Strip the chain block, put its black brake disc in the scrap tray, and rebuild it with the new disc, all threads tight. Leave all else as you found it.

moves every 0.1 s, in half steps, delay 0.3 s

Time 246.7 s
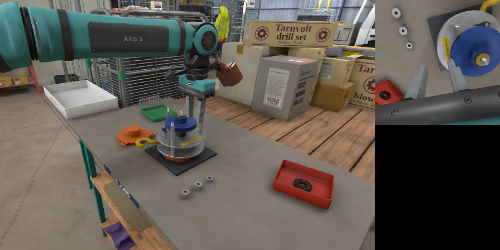C526 R505569403500600500435499576036

R528572453
R520574462
R514576473
R509574482
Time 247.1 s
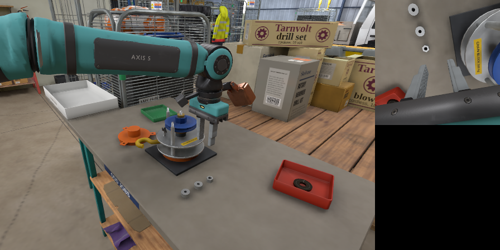C526 R513582391500600500435499576036

R505564491
R502542496
R496520498
hold
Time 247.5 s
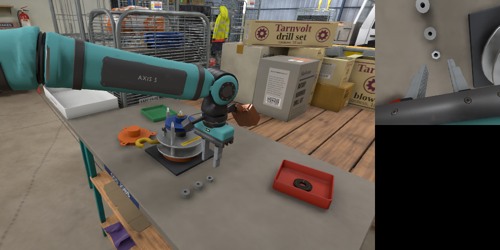C526 R516596385500600500435500576036

R497498500
hold
hold
hold
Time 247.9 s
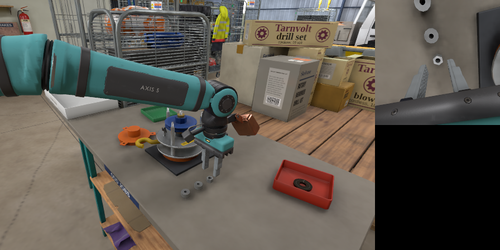C526 R517602385500600500435500576036

hold
R496496501
hold
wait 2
R497520500
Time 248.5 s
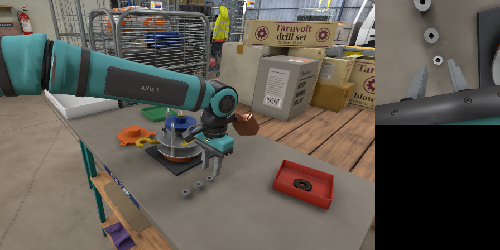C526 R517602385500600500435500576036

R497540500500502500500
R497550500
R500538500
R499522498
